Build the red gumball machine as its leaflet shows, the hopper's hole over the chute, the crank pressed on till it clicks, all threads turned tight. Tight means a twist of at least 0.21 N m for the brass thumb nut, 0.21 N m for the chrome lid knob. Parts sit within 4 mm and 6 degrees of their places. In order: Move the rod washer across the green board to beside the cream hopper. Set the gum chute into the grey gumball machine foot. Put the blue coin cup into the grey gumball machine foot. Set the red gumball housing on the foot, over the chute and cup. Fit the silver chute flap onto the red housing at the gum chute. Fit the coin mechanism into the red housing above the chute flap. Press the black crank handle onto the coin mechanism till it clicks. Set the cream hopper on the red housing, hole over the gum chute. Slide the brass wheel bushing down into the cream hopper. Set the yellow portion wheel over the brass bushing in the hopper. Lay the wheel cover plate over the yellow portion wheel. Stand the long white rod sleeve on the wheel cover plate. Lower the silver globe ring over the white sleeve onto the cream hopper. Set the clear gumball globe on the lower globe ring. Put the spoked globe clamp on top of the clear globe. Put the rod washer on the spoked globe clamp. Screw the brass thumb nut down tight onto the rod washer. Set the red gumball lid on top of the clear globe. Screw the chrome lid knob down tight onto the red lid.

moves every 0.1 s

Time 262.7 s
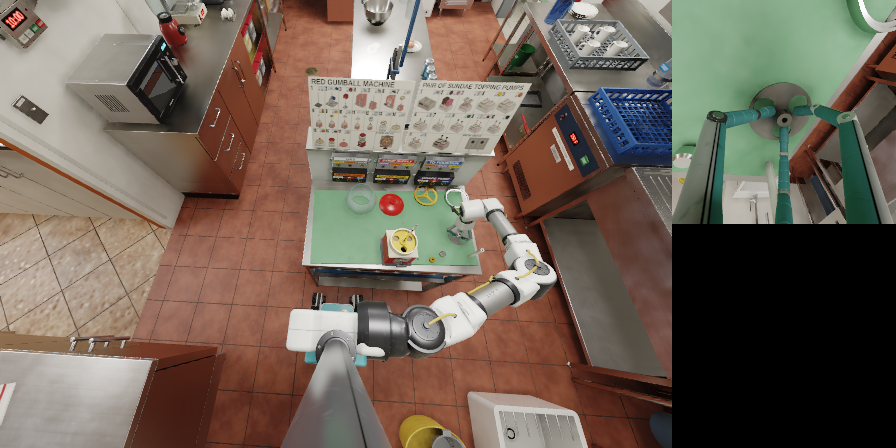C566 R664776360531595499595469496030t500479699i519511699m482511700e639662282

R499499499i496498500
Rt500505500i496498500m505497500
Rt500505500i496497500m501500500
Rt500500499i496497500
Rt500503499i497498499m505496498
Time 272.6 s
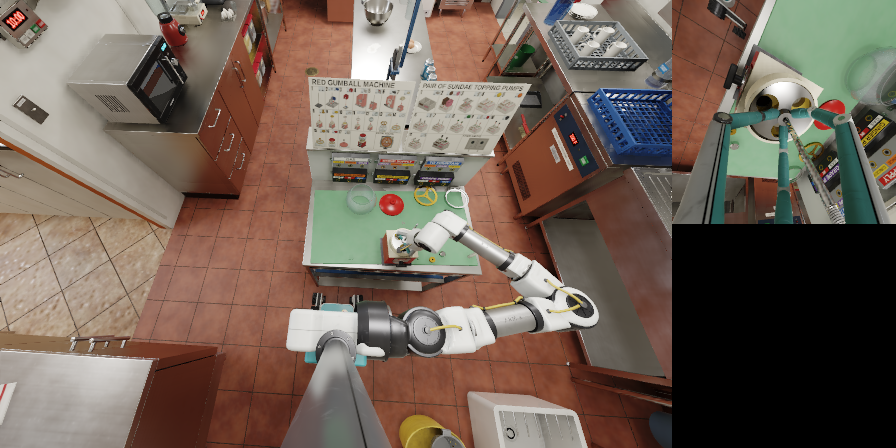C566 R578734336501595531502469595018t500485699i514510699m486507699e646652260

R500499499500486500500
R500498499500485500500
R499498499500489500500i489493495
hold
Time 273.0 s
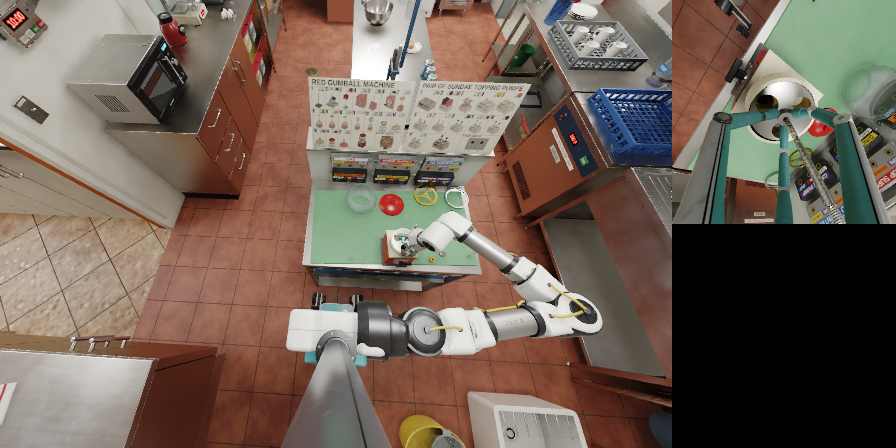C566 R578734336496595531488469594018t500485699i514509699m487508699e646652256

hold
R499499499
hold
hold
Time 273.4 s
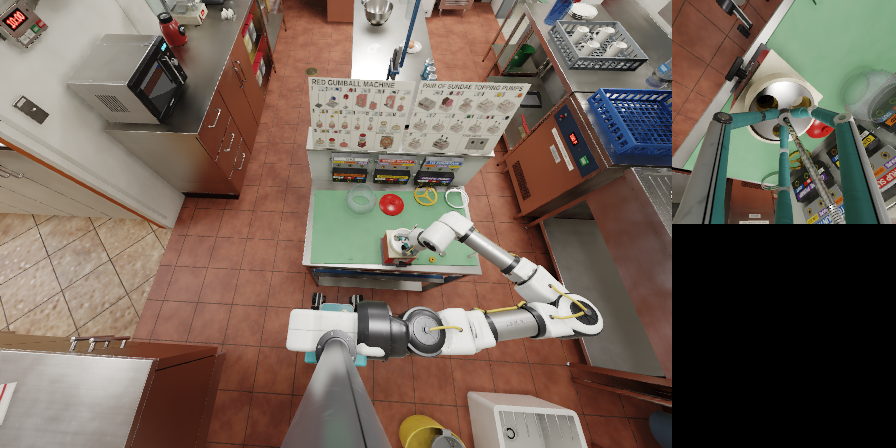C566 R578734336496595531486469594018t500485699i514509699m487508699e646652256

R498500499500502500500
R498500499500504500500t500504499i491495497m509497497
Rt500501499i497498499m503499499
Rt500499500i501500500m499500500
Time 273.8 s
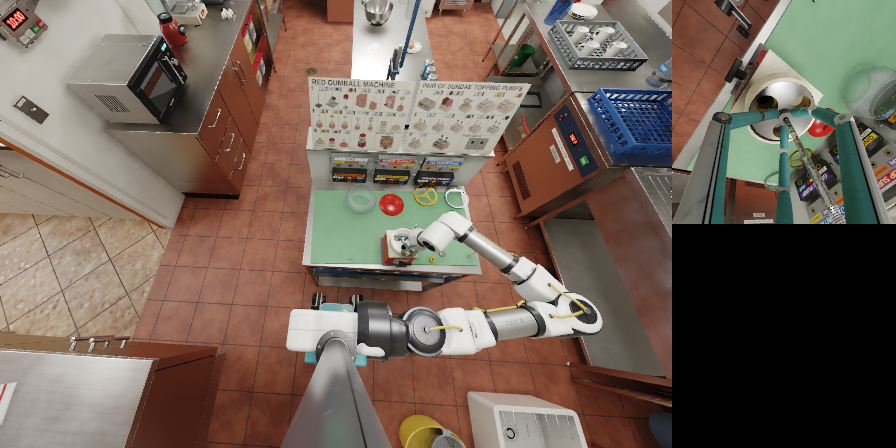C566 R578734336496595531489469594020t500485699i515509699m487508699e646652257

Rt500499500i501501500m499500500
Rt500498500i501501500m498501500
Rt500497500i502501500m498501500
Rt500495500i503502500m496502500
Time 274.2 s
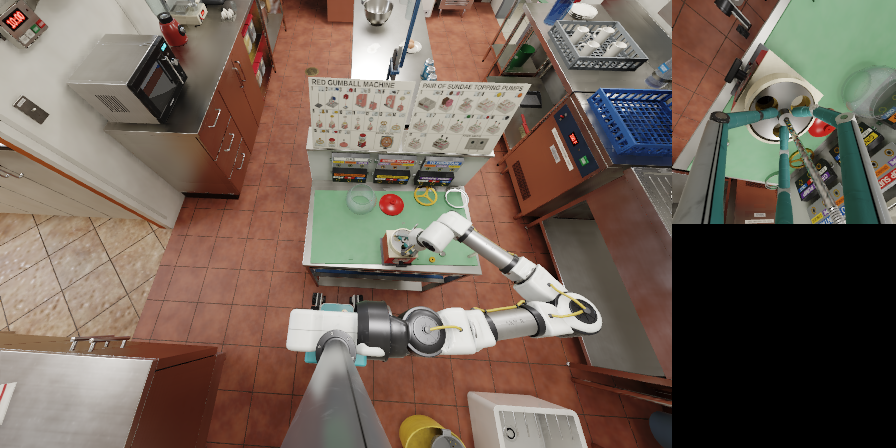C566 R578734336497595531489469594024t500482699i517511699m485509700e646652257

Ri503501500m496502500
Rt500497500i501500500
hold
R499496498
R500481492500498500500
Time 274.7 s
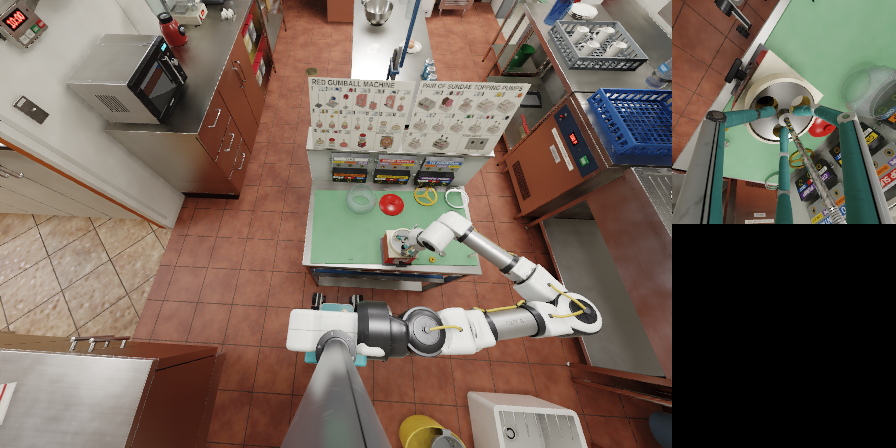C566 R578734336496595531489469594032t500478699i519511699m481511700e646652257

R501465485500496500500
R502457474
R505459466500500501500
R509468465496511504500e500499454
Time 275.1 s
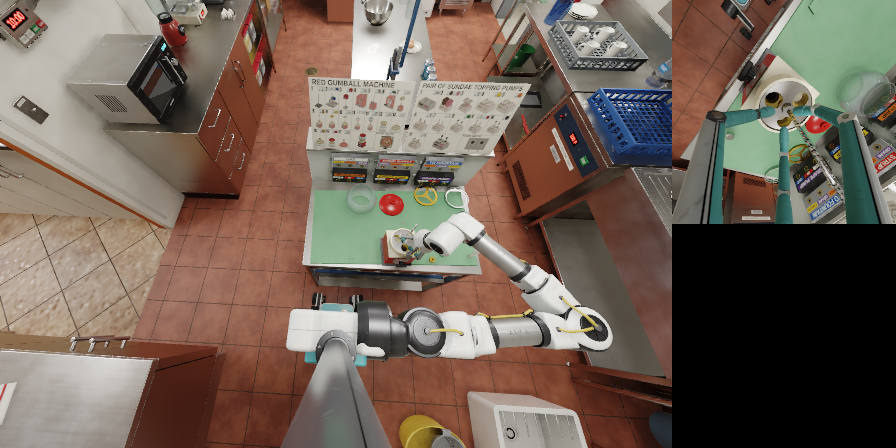C566 R579723330495595531486469594032t500478699i519511699m481511700e647650247

R513477470492523508500e498502461
R515485480489534511500e498503475
R517490488487539512500t500499500i501500500m499500500e500501484
R519493493487542511500e500500490
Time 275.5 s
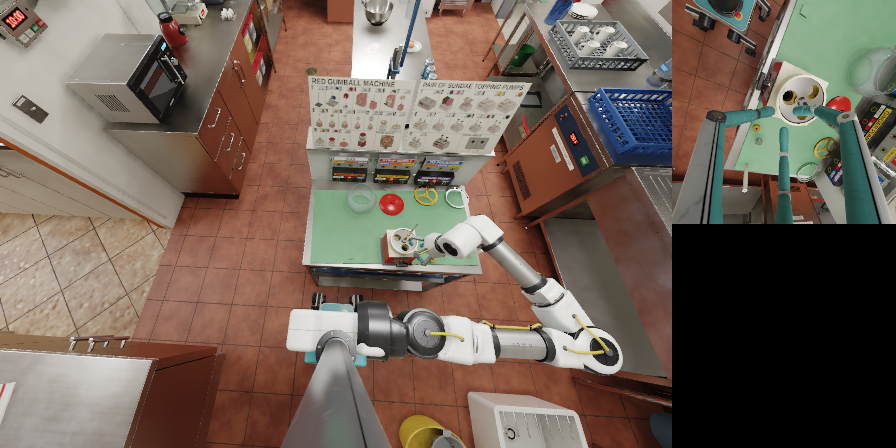C566 R584716322494597523519478596032t500478699i519511699m480511700e646650239

R523496496486543510500e500500491
R529499498487543509500e500500490
R537502500487544508500e499501488
R546506502488544506500e498501485
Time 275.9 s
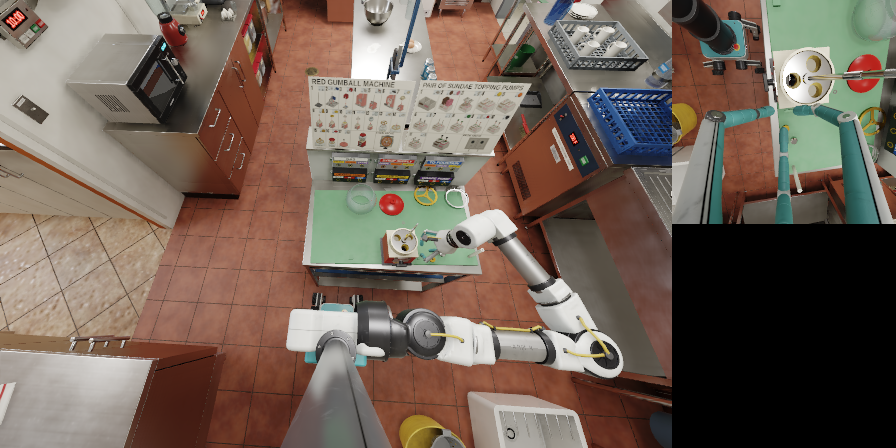C566 R593717320491599512563497577033t500477699i520511699m480511700e646650237

R554509504489544505500e499501485
R563513505490544504500e499501486
R569515507491543503500e499500490
R574517508492542502500e499500495
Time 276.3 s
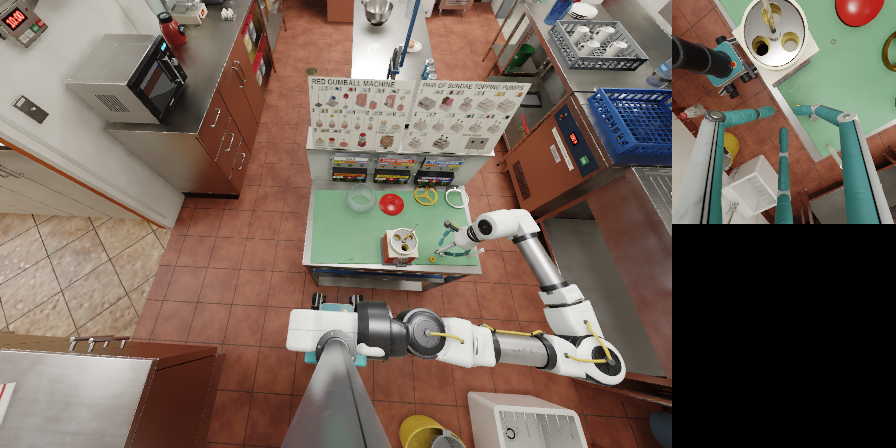C566 R612720322489599504592509537033t500477699i520511699m480511700e646650234

R576518509493541501500e500500500
R576519509493542499500e501500506
R575519510493542498500e501500511
R571518510494543497500e502500516
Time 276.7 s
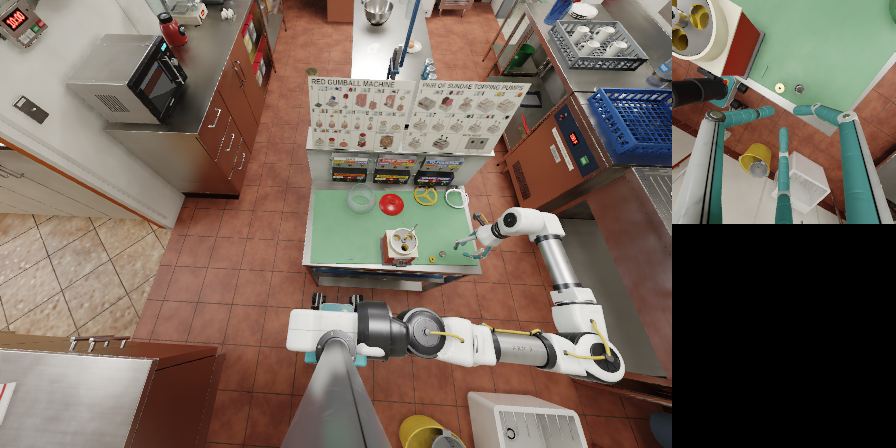C566 R637727325489599501599511490033t500477699i520511699m480511700e646650235

R567518510495544497500e502500518
R560517508496545495500e502501518
R553516508496545494500
R546517507497545493500
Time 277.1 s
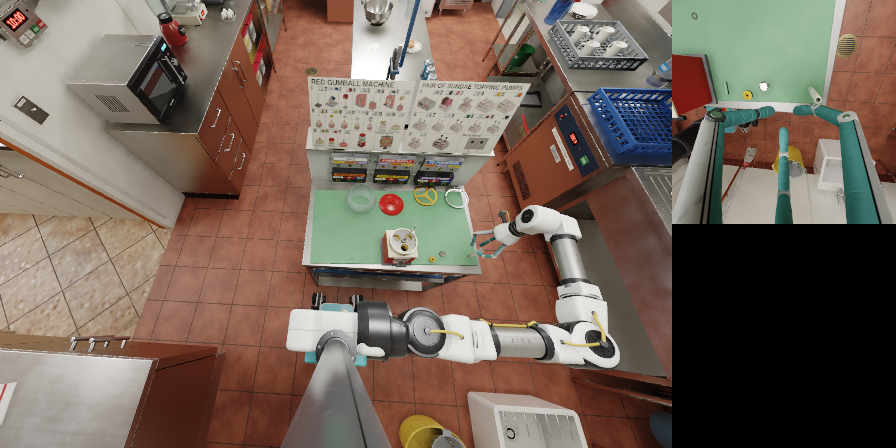C566 R658733328492600499582506443033t500477699i520511699m480511700e646651241

R539519507499544493500
R531527506500538493500
R523532504500530494500
R513526502500518496500
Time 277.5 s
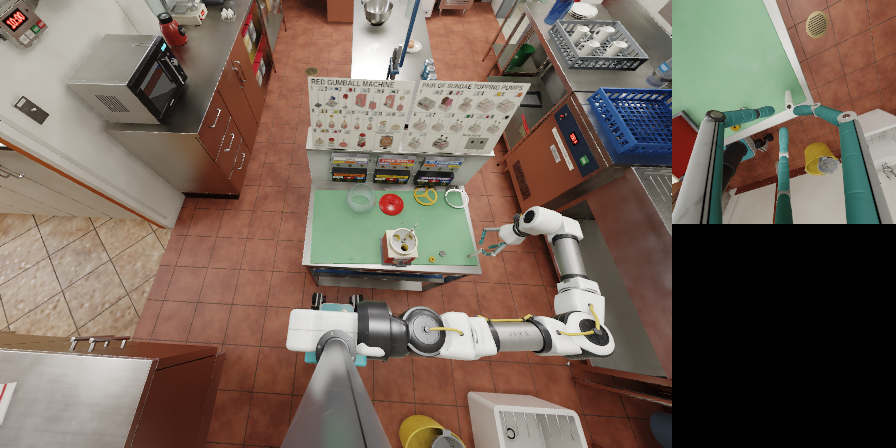C566 R670742331498600500550501413033t500477699i520511699m480511700e646651246

R506514501
R501503500501503499500
hold
hold
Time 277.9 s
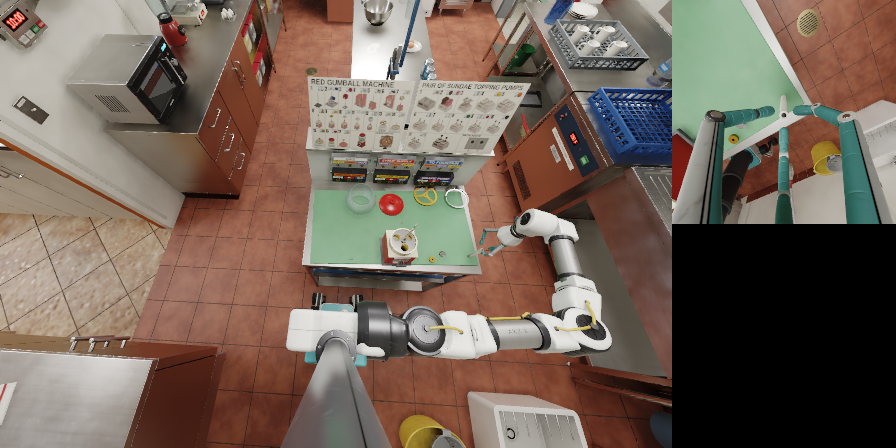C566 R672746331500600500543500410033t500477699i520511699m480511700e646652247

hold
R497507498
R497517497
R497530497500501500500
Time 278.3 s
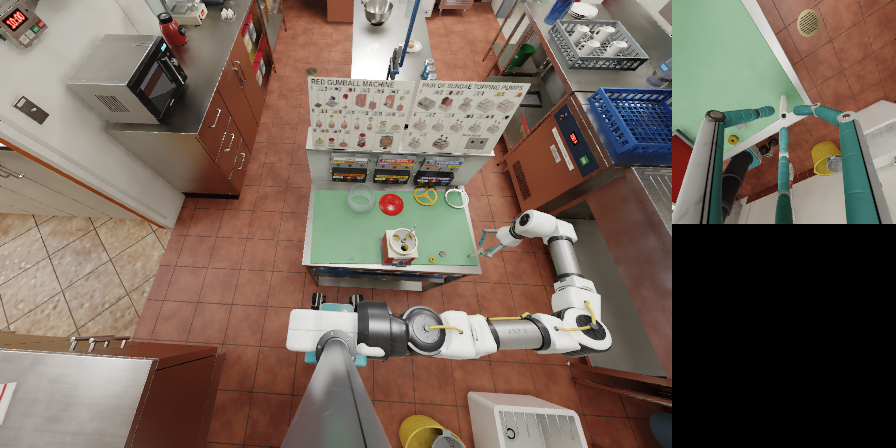C566 R672747331500600500543500410033t500477699i520511699m480511700e646652247

R498538498
R499542499
R499543499
R498536499
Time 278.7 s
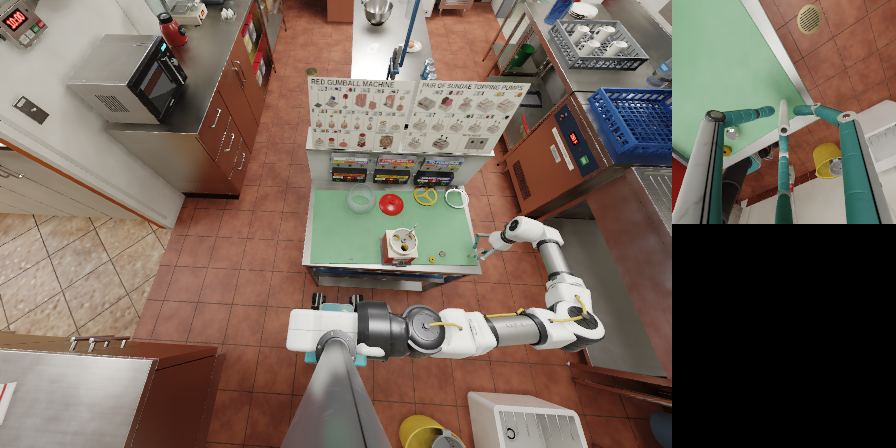C566 R672761331500600500542500409033t500477699i520511699m480511700e646654251

R498526498
R498514499
hold
hold
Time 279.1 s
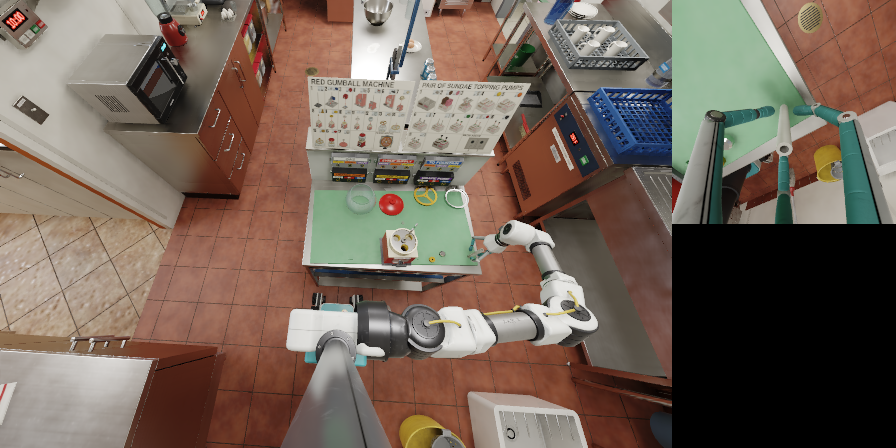C566 R672768330500600500542500409033t500477699i520511699m480511700e646656253

Rt500502500i498499500m503499500
Rt500507500i493496500m508496500
Rt500511500i490494500m511494500
Rt500502501i499500500m501499500
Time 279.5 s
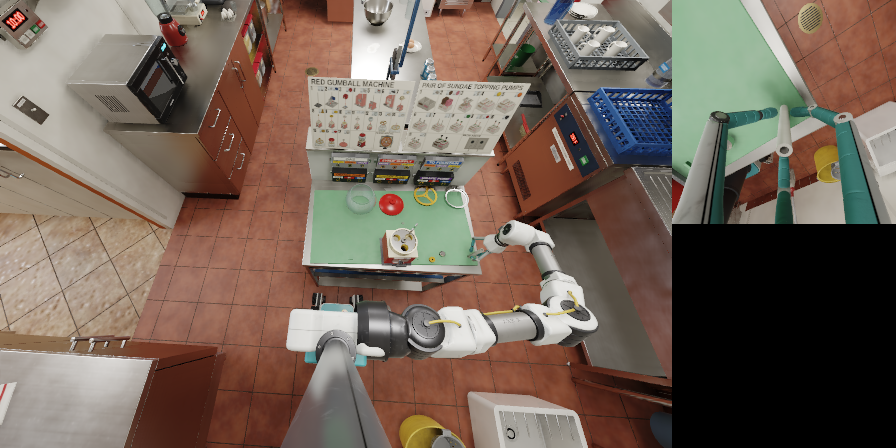C566 R672768331500600500542500409018t500484699i514508699m487508700e646656253

Rt500504499i493496498m507496498
Rt500511496i486492494m515492494
Rt500518494i478487491m522487491
hold
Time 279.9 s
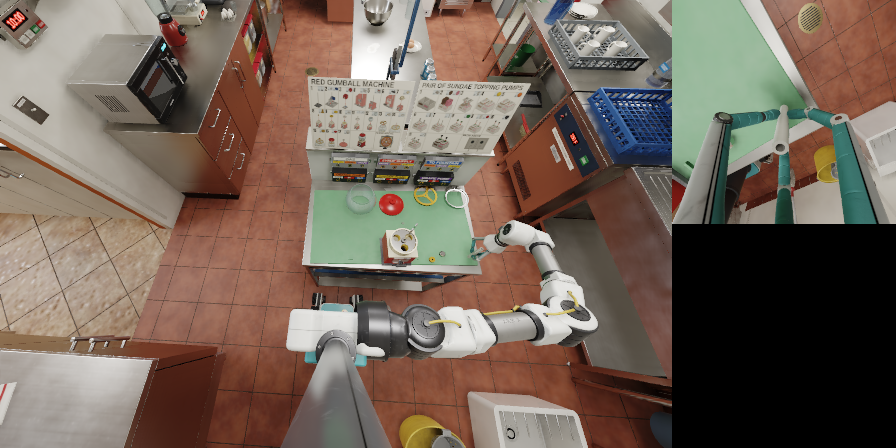C566 R672768330500600500542500409010t500487698i510506698m492506699e646656253

hold
hold
R498484499
R497470499m518487492
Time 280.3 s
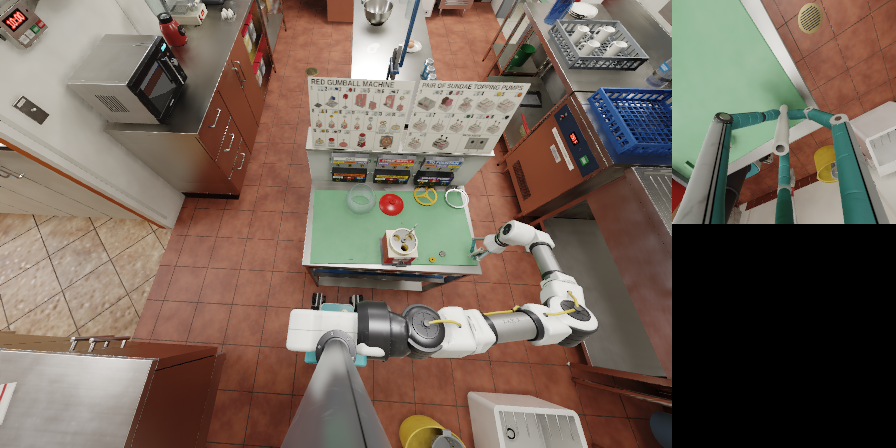C566 R672768330500600500542500409009t500488698i509506698m492506698e646655253

R493458499
R485454500500499501500
R470451502
R455448504499498502500i484488493m517487492
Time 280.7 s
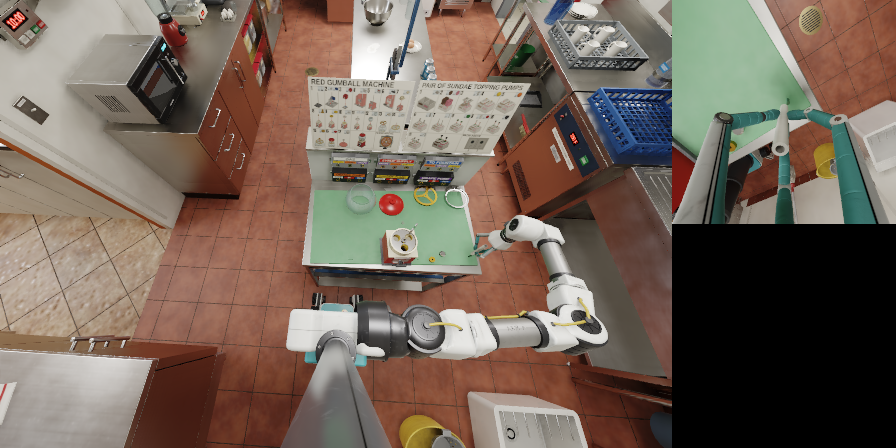C566 R668754331500600500543501410009t500487698i508506698m492506699e646653248

R444445505
R439443505499498502500
R438443504
R438444504499498502500
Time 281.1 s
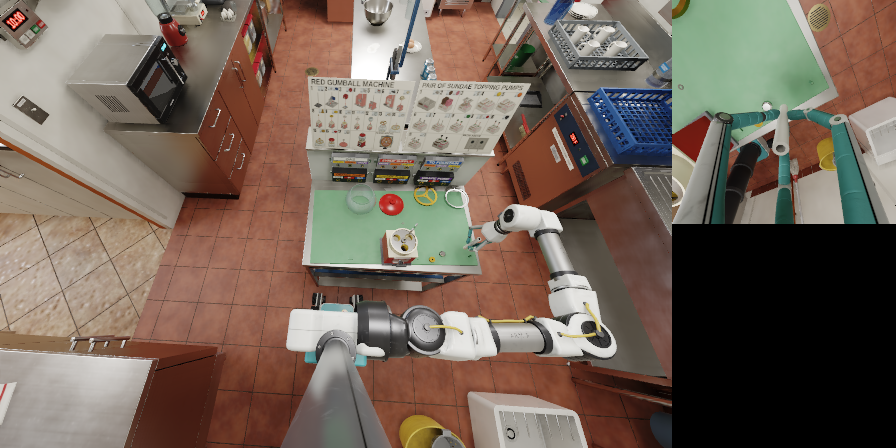C566 R650737333498600500544501410009t500487698i509506698m492506699e646650244

R438444504
R437444504499498501500i484487493m516486492
R437444503499498501500
R437444502
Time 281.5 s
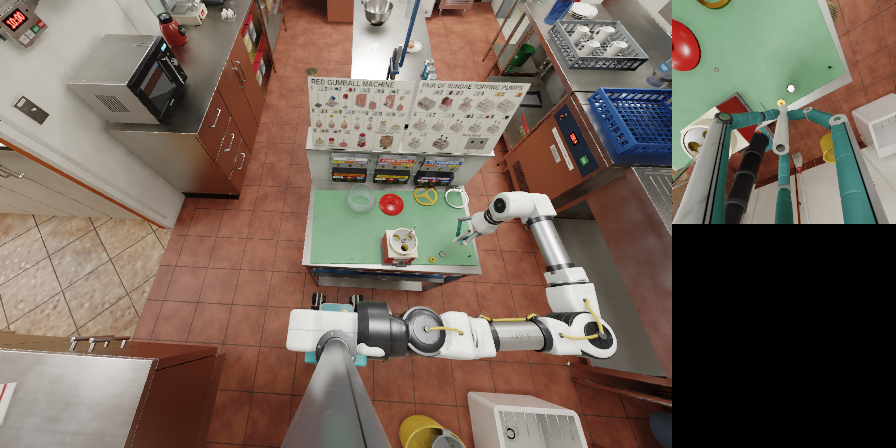C566 R632721334497600500546501411009t500487699i508505698m492505699e646650247

R437444502500498501500
R437444502
R437444501500498500500
R437444501
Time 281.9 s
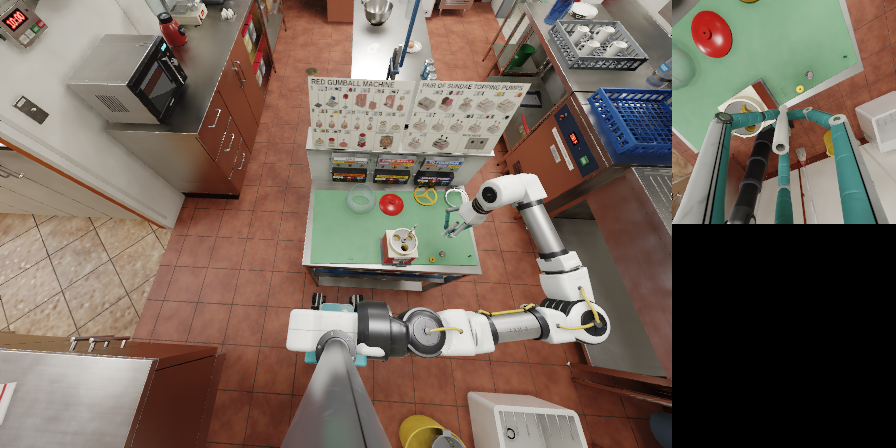C566 R610701336497600500548502412009t500487699i508505698m492505699e646649256

R437444500501499499500e493487540
R437445500501499499500e491482543
R438445499502499499500
R441450499501498499500i485487492
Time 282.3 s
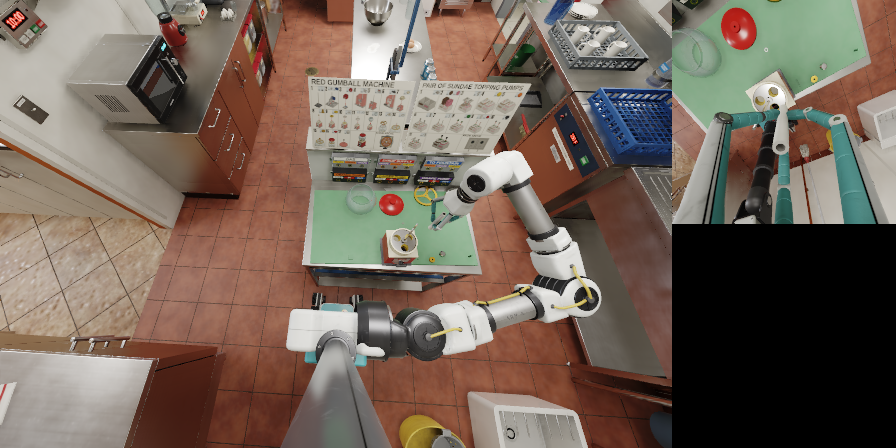C566 R592685336498600501549502413009t500487699i508505698m492505699e643644272

R454465499
R468483499i485486492m516486491
R483495498500500500500
hold
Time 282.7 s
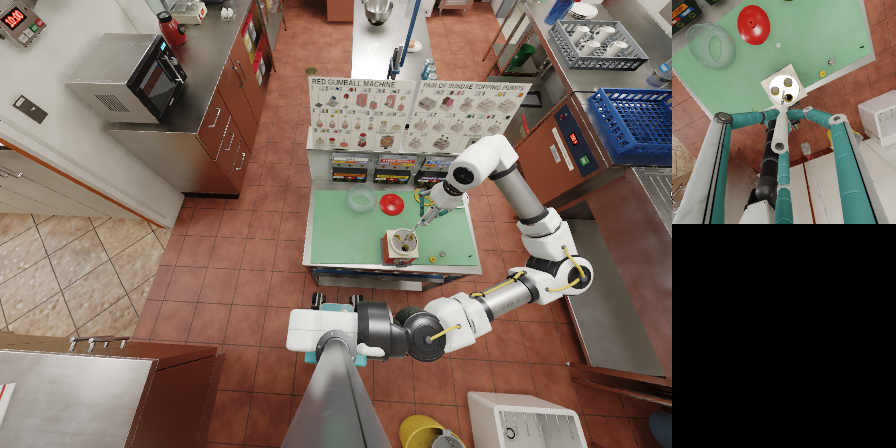C566 R579675336499600502550502414009t500486699i509505698m492504698e640639282

Ri485487492m515486492
hold
hold
R498500499501500500500
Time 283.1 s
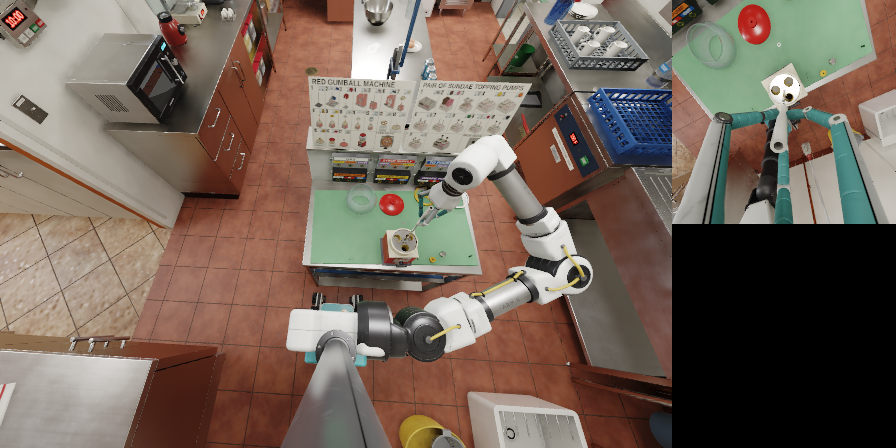C566 R578675336499600502550503413009t500486699i509504698m492504698e640639282

R498501499502500500500
R498503499503500499500
R498504498503500499500
R498505498503500499500
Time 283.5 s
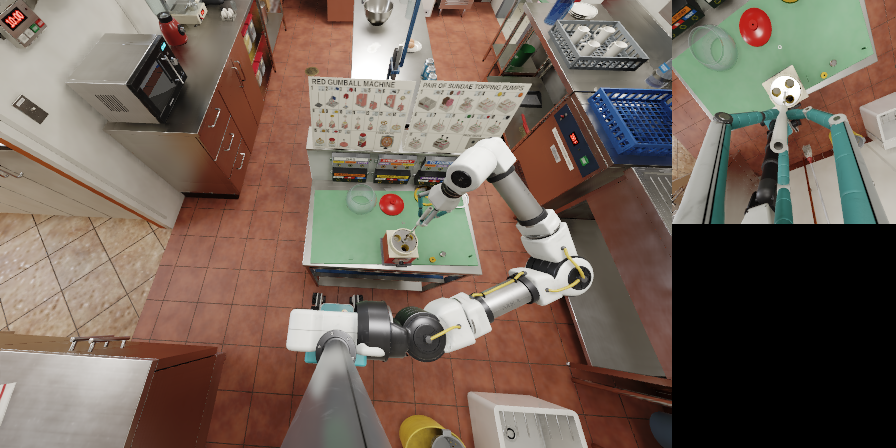C566 R578676336499600504550504413009t500486699i509504698m492504698e640640281

R498505498
R499506499
R499506499i486487493m514486493
R498505499
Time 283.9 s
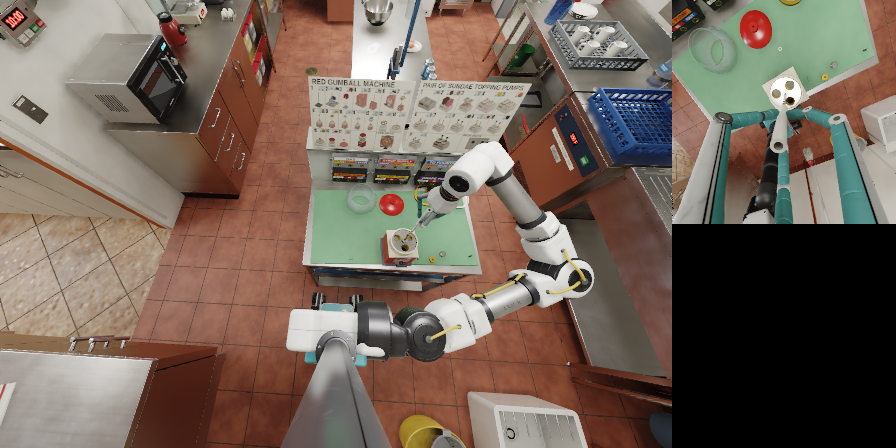C566 R578678336500600506550506413009t500486699i509504698m492504698e640640280

hold
hold
hold
hold
R499500498499500500500
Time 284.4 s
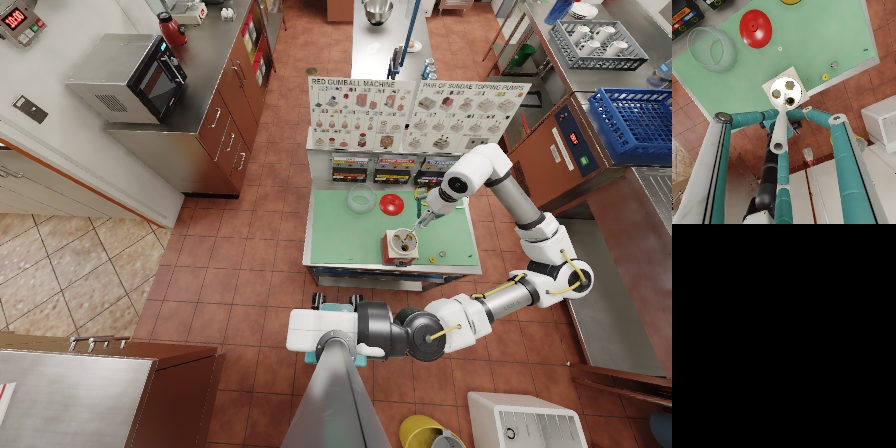C566 R578679336500600506550506414009t500486699i509504698m491504698e641641280

R500503498
R500517498
R500531499499499500500
R499536499
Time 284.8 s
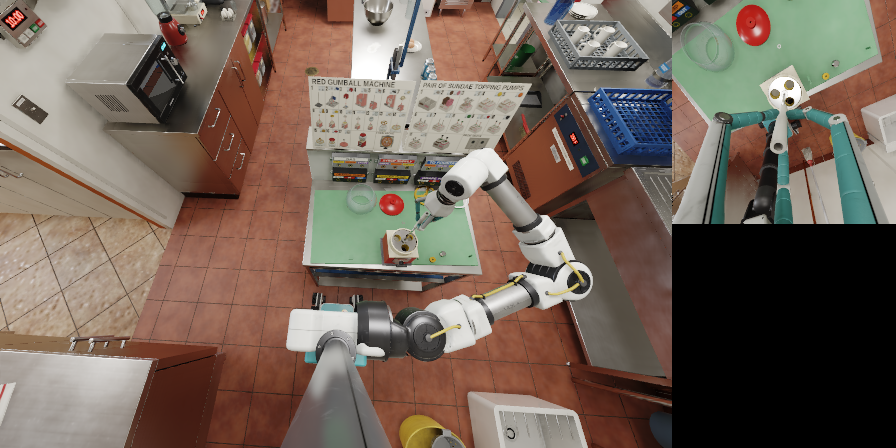C566 R578686336500600505550505414009t500486699i509504698m491504698e641642279

R499533499
R498521499
hold
hold
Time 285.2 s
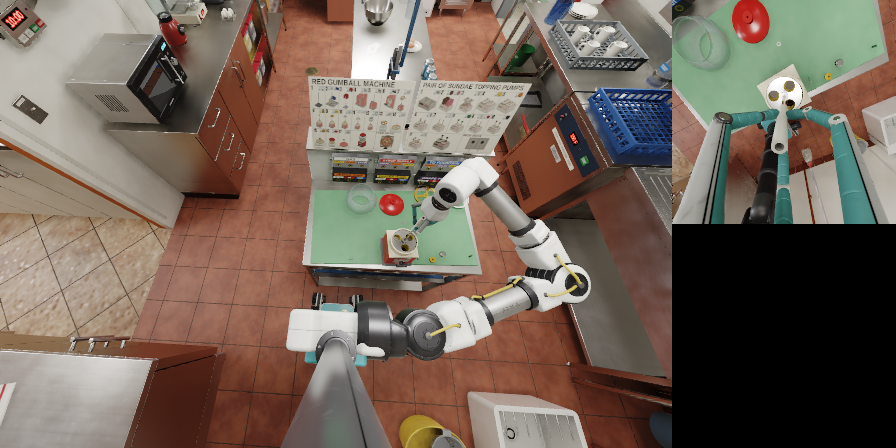C566 R578693336500600505551504414009t500486699i509504698m491504698e642645277

Rt500517494i487486493m514487493
hold
hold
R498500499500501500500
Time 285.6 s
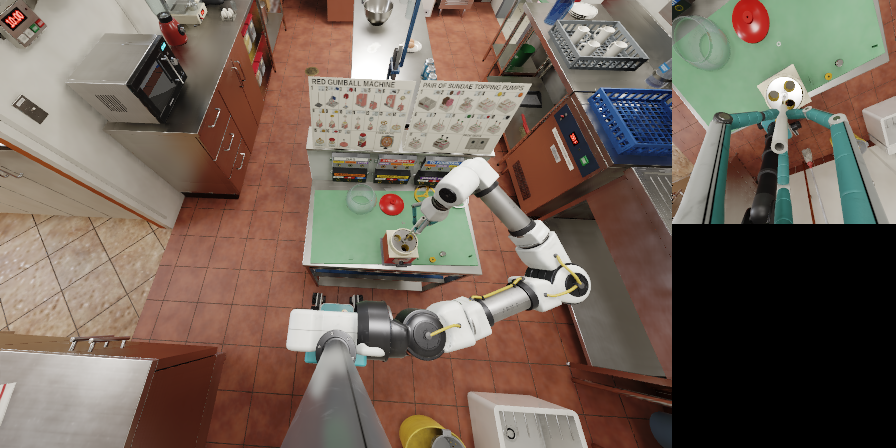C566 R578693336499600505551504414009t500486699i509504698m491504698e642645277

R498502499500503500500
R498504499499504499500
R498505499
R498505499
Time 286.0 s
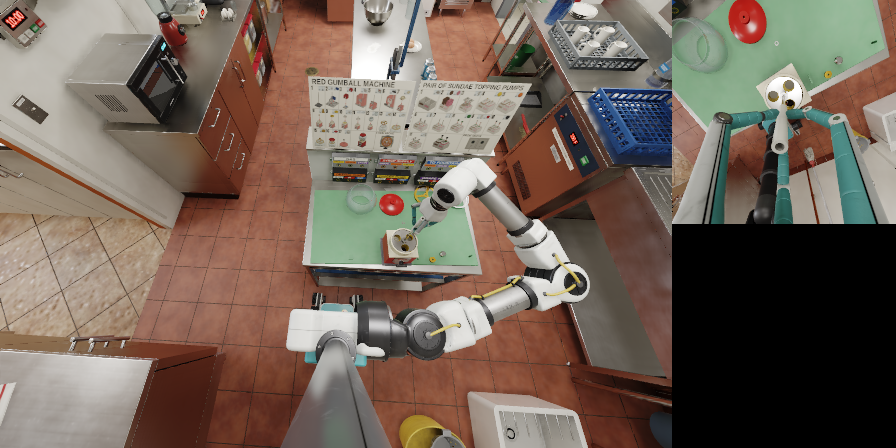C566 R578694336500600504548503412009t500486699i509504698m491504698e642645277

R498503499500500500500
hold
hold
hold
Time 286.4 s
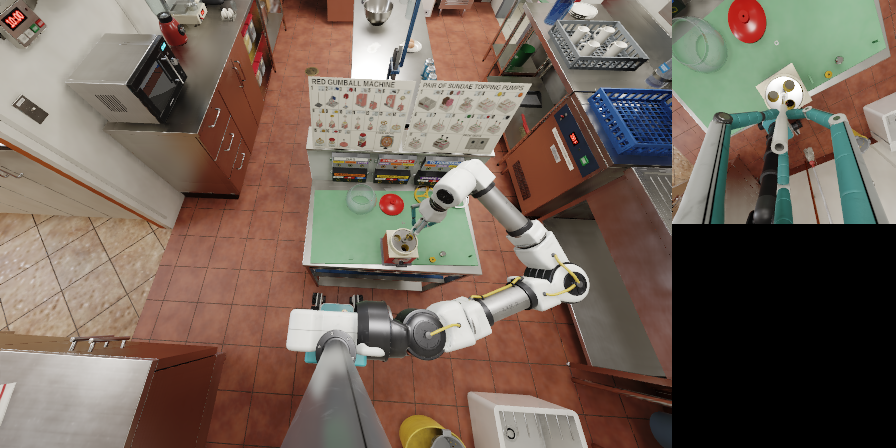C566 R578695336500600504548504412009t500486699i509504698m491504698e642646277

R499505499
R499514499500499500500
R499529498
R498542498
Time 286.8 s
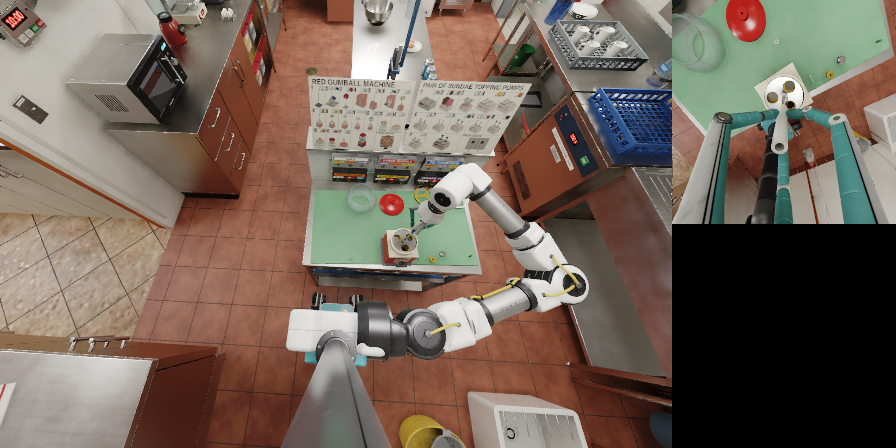C566 R578701336500600504548503413009t500486699i509504698m491504698e642647276

R498551498e505511486
R499553499e505509487
R499546499i488487493m513486493
R499537498
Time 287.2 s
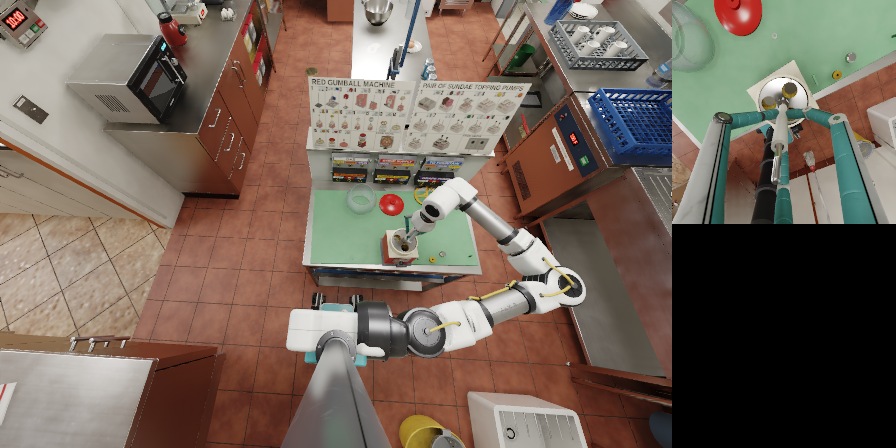C566 R578718336500600504549503413009t500486699i509504698m491503698e643650274

R499522499
hold
hold
hold
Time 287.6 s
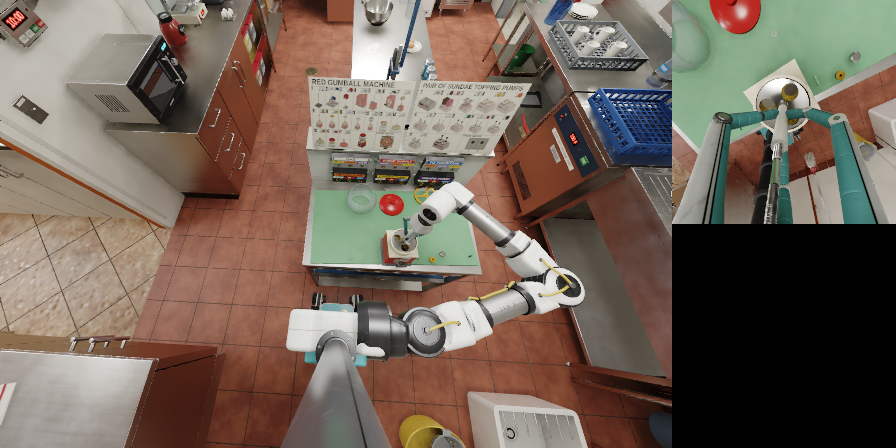C566 R578722336500600504549504413009t500486699i509503698m491503698e643652273

R498500499t500514495i491491495m509490495
Rt500505499i497497499m503497499
Rt500499500i501500500m499500500
Rt500499500i501500500m499500500
Rt500498500i502501500m498501500
Rt500498500i502501500m498501500
Rt500495500i506504500m494504500
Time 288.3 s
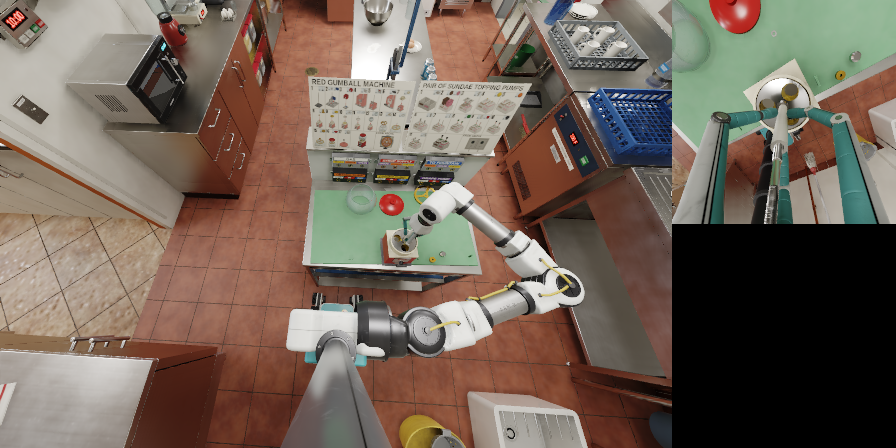C566 R578722336500600504549503413015t500482699i512505698m489505699e643652273

Rt500493500i508505501m491506501
Rt500496500i507505501
hold
R499495499m499502500
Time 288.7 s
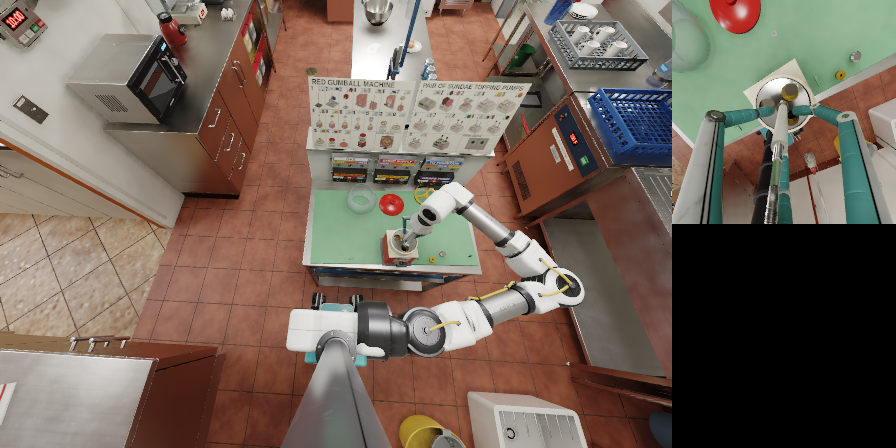C566 R578722336500600504549503413032t500477699i519510699m481510700e643652273

R499479499i501501500m499501500
R499460499
R498446499
R498440498
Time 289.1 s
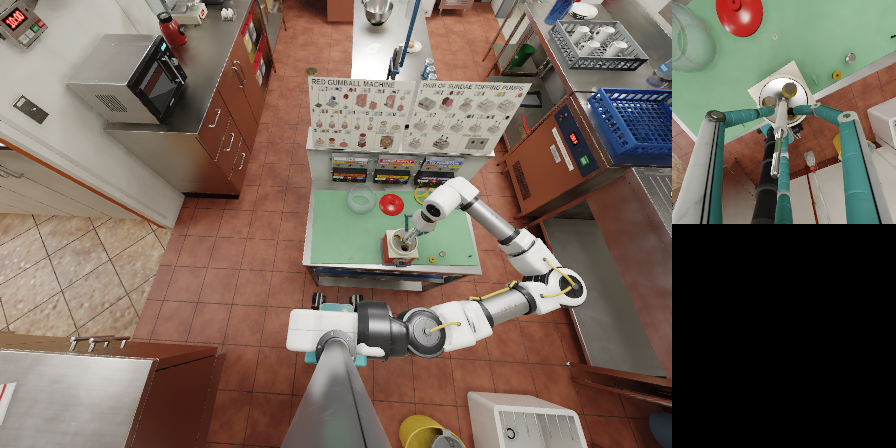C566 R578713336500600504549504413034t500477699i520511699m480511700e643650274

R498438498
R498438498
R499441499500501500500
R500446499501504500500
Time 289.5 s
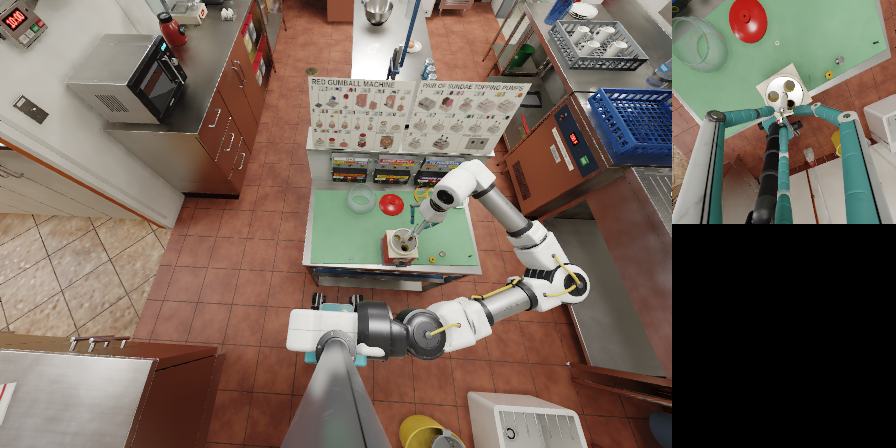C566 R578693336500600504548504413034t500477699i520511699m480511700e642645277

R505459501502515502500
R511472502504528504500e505492482
R516486504505539506500e508498473
R519496504505544508500t500502500i498499500m503499500
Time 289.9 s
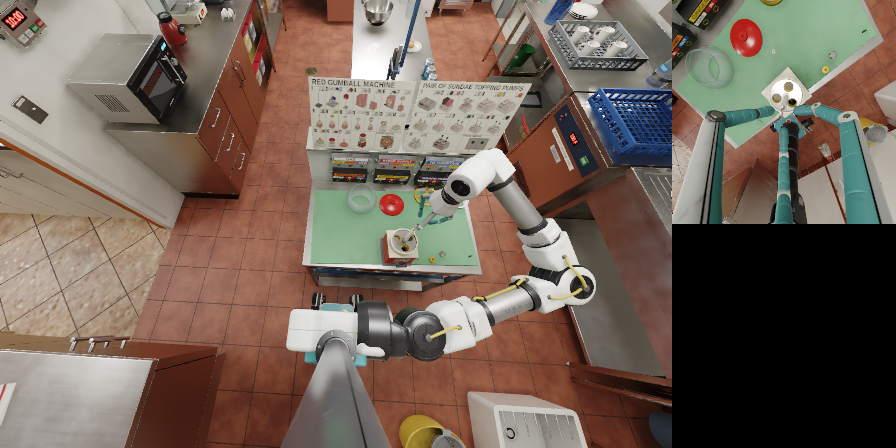C566 R581682337497600508525509404034t500477699i520511699m480511700e643642275

R519502505505546509500t500505500i496498500m505498500
R520504506505546510500i496498500
R522507508505546511500t500504500i496498500m504498500
R524509509504546512500t500503499i495497499m505497499
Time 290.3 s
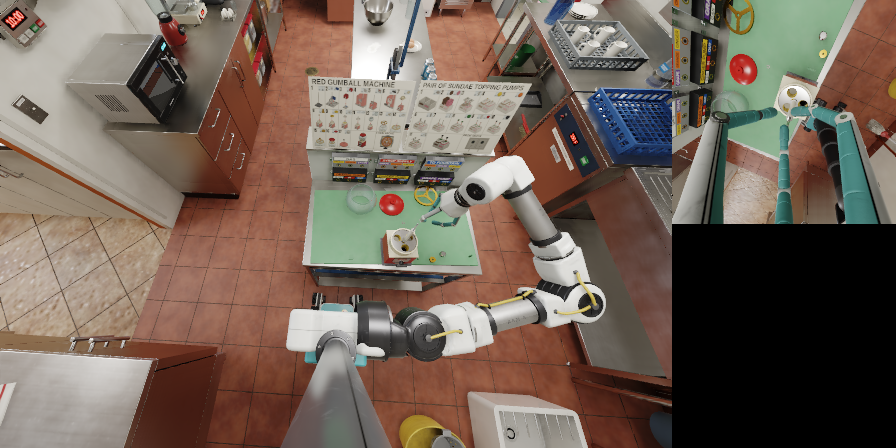C566 R588683340493598516473514405024t500482699i516509699m485509700e645644265

R528513511503546513500t500512496i485492494m515491494
R533517514503546513500t500502499i497499499m503498499
R539522519502545514500t500497502i504502502m495503502
R545527523502545515500
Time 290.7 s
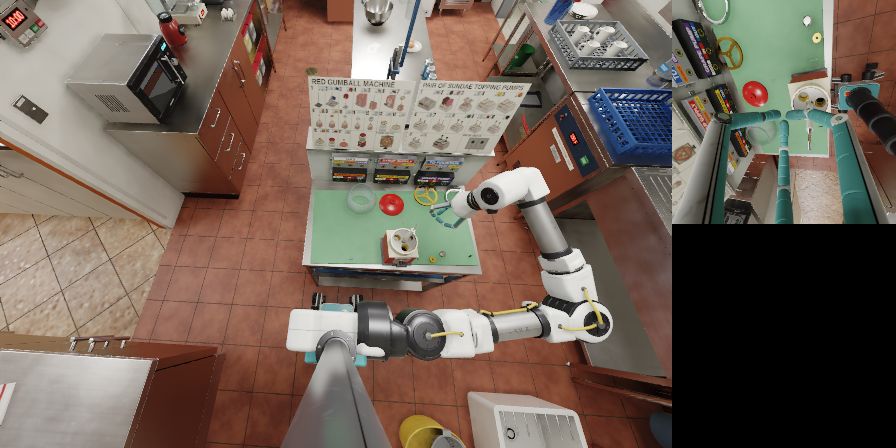C566 R598689345489596524428509431012t500486698i510506698m490506698e646647255

R552534527501545515500
R556540530501545515500
R557544533500544514500
R555547535501544514500
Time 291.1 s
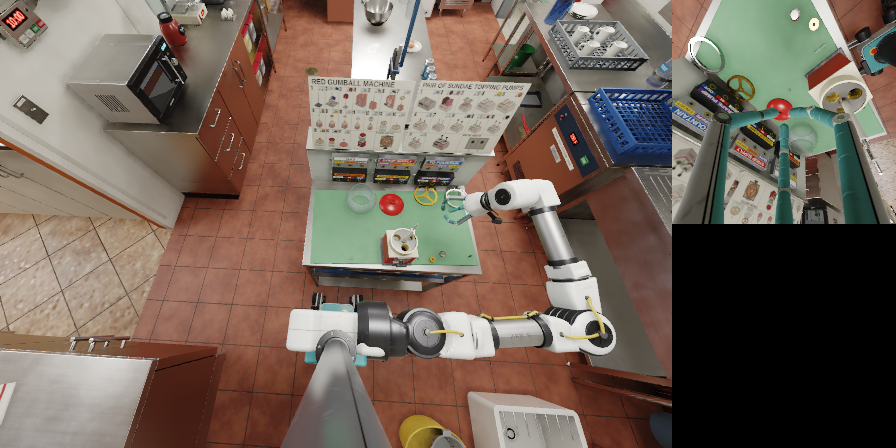C566 R613699354486594530405495469020t500484700i514508699m486508700e647649249

R553549535501544513500
R550550536501545513500
R548550536502545513500
R546551536502545513500
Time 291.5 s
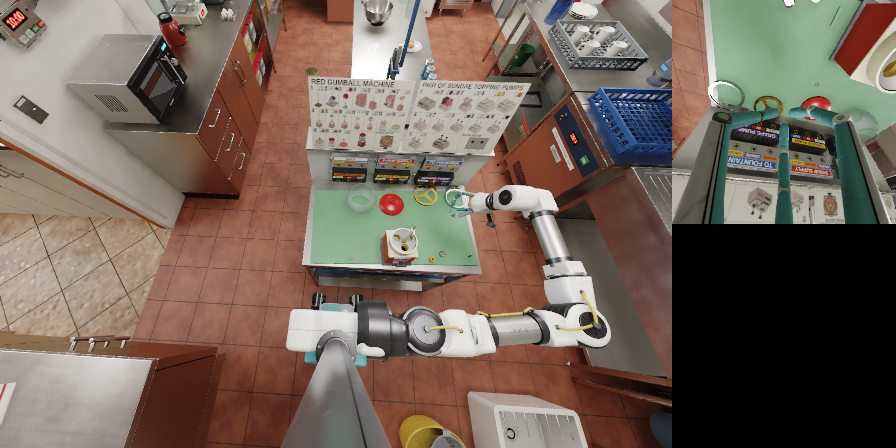C566 R632717368488592537405478524020t500484700i514508699m486508700e646651252

R545551536503544513500
R544552536503544513500e498509529
R544552537504544514500
R543551537505544515500
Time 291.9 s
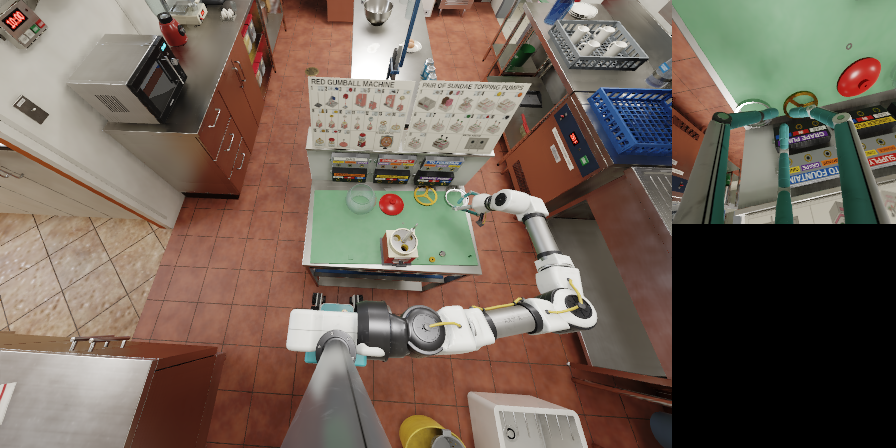C566 R648735380494590544432464564020t500484700i514508699m486508700e645654261

R543551538506543516500
R542551537507542516500
R541552535507540516500
R537552532507537515500
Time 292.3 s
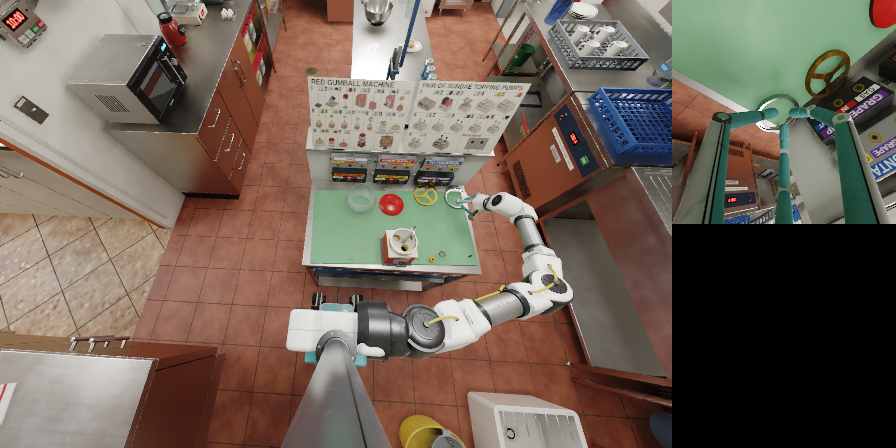C566 R663752393500587550477451584020t500484700i514508699m486508700e642661273

R528551525506529511500
R518547517505520508500
R508533509503511504500
R501518503
